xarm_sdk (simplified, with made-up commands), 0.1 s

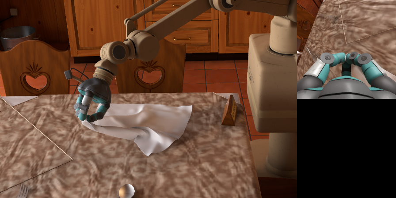R 738 590 870, 39 63 -67, -1 -72 -69, 0, tips 0 -12 115, 8 5 112, -9 5 112. Camera 424 1849 1603, 8 -88 -47, -100 -7 -5
arm.set_servo_cartesian([738.1, 590.4, 870.4, -134.0, -16.1, -17.0])
arm.set_gripper_position(1)
arm.move_thumb(0.0, -12.1, 114.9)
arm.move_index(7.9, 4.6, 112.4)
arm.move_middle(-8.8, 5.1, 111.9)

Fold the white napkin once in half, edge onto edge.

arm.set_servo_cartesian([733.3, 586.8, 871.7, -134.0, -16.1, -16.5])
arm.set_gripper_position(0)
arm.move_thumb(0.0, 1.0, 103.7)
arm.move_index(-5.9, -3.3, 97.1)
arm.move_middle(3.0, -1.8, 98.5)
